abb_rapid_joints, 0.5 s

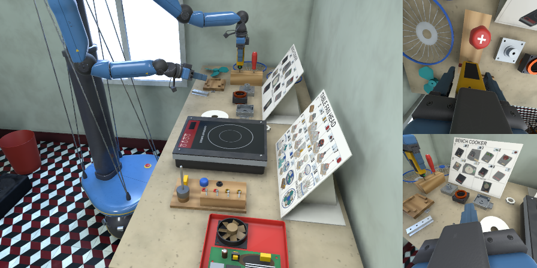R joints -34 -2 91 20 -22 -34, 523 112 189, 70 62 -35, 70 -68 20, 0. L joints 34 41 49 0 -89 -19, 569 539 162, 1 0 -100, 25 -97 0, 68. Torso joints 789. Base. Camera 1098 -1156 742, -36 77 -53, 91 41 -3
T_ROB_R: MoveAbsJ [-33.6,-1.6,91.0,20.2,-21.6,-34.1], vmax, fine, tool0;
T_ROB_R: g_MoveTo 0.0;
T_ROB_L: MoveAbsJ [33.5,41.1,48.8,0.1,-89.2,-19.3], vmax, fine, tool0;
T_ROB_L: g_MoveTo 68.2;
Set_torso [788.6];
Set_base [0.0,0.0,0.0];

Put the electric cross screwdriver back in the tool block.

T_ROB_R: MoveAbsJ [-33.6,-1.6,91.1,20.1,-21.7,-34.0], vmax, fine, tool0;
T_ROB_R: g_MoveTo 38.4;
T_ROB_L: MoveAbsJ [33.6,40.6,57.4,0.2,-97.4,-19.3], vmax, fine, tool0;
Set_base [0.1,-0.1,0.0];
